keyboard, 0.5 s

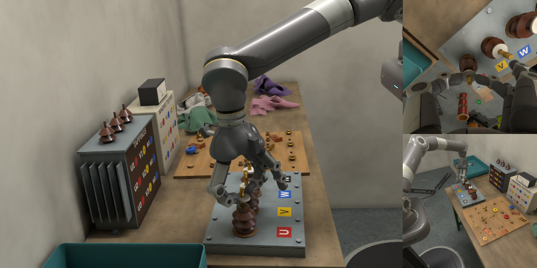R 44 454 795, 6 100 2, 78 -6 63, 24, tips 0 -26 158, 30 94 176, 0 21 161, -30 95 176. Camera 573, -4 35 94, 99 10 0

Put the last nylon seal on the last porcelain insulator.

> f15 w1 x15
